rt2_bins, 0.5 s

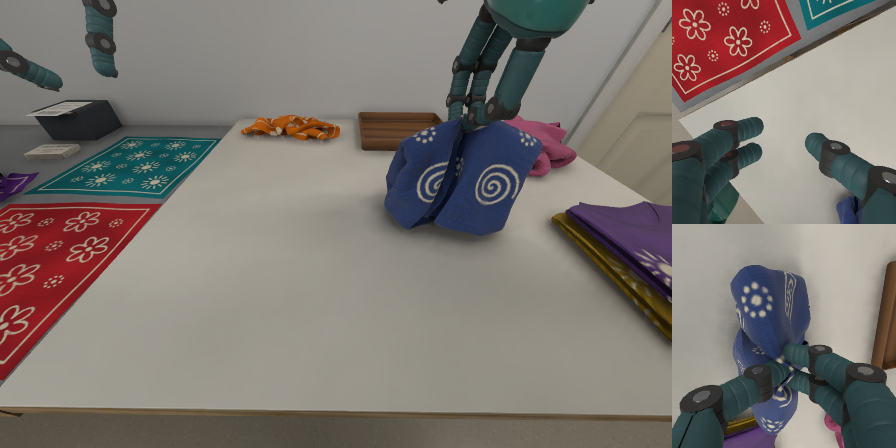R 475 -152 955, 27 0 -96, 96 0 27, 0, tips 0 -4 141, 12 7 145, -12 8 145. L 469 257 1008, 0 -5 -100, 86 -51 3, 33, tips 0 26 146, 12 -24 147, -12 -25 147. Base. Head 0 42. Camera 192 0 1049, 74 0 -67, 0 -100 0

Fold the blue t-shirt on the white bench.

0 95 128 92 129 103 128 255 128 128 128 128 128 128 128 128 128 128 128 128 128 128 128 188 128 128 128 128 128 128 128 128 128 128 128 128 128 128
